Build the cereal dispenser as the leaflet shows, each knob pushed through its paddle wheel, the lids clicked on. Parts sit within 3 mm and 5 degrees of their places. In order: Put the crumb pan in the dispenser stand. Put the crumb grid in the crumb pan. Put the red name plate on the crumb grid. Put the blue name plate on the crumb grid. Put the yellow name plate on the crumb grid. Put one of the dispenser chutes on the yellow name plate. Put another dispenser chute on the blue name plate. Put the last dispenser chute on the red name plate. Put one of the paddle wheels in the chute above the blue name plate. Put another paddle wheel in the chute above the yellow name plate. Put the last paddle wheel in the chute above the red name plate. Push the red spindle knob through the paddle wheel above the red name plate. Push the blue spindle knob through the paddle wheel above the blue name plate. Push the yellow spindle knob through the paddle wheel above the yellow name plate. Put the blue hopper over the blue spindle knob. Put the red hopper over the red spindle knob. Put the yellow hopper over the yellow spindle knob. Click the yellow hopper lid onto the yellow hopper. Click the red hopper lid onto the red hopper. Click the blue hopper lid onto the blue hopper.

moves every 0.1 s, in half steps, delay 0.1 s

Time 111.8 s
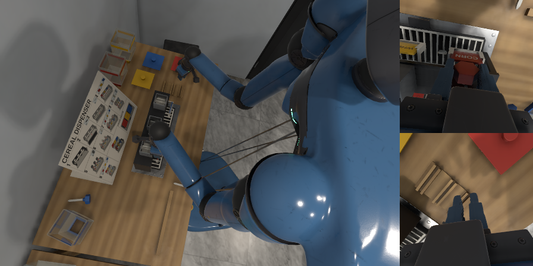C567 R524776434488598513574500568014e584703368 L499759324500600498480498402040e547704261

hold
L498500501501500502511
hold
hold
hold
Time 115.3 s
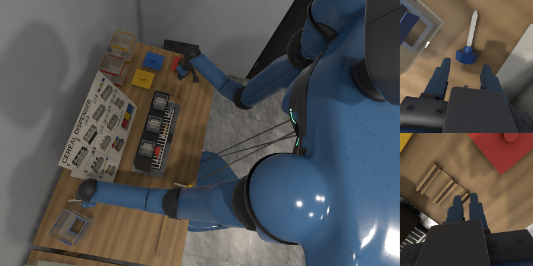C567 R524776434488598513574500568014e584703368 L429782275476597498488500599051e517698264

hold
hold
hold
L495518497499502503500
L491536497
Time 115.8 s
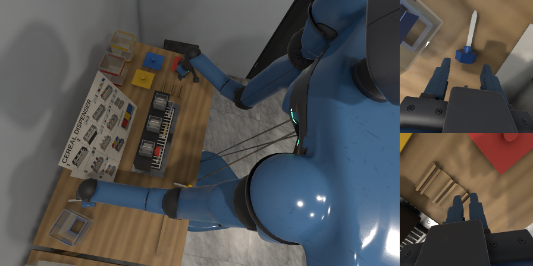C567 R524776434488598513574500568014e584703368 L428782275476597498488500599051e516697264

L489536498
L489530499
L494528500
L496526499
L497514499
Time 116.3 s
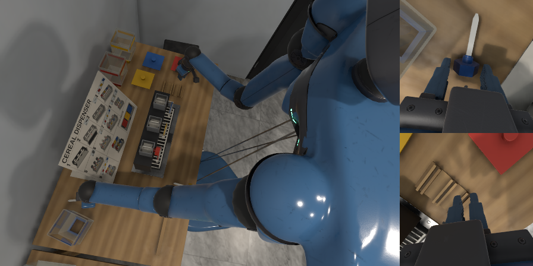C567 R524776434488598513574500568014e584703368 L426792275476597497489500599051e507693265

hold
hold
hold
L500500500500502500460
L498500501500502500460
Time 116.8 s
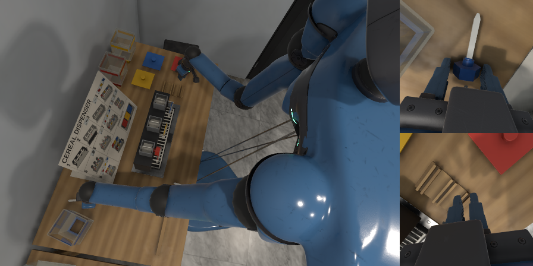C567 R524776434488598513574500568014e584703368 L426793275475597497489500599051e507693265

L498500501500500500460
hold
hold
L502498499500500500460
L502494499500500500490
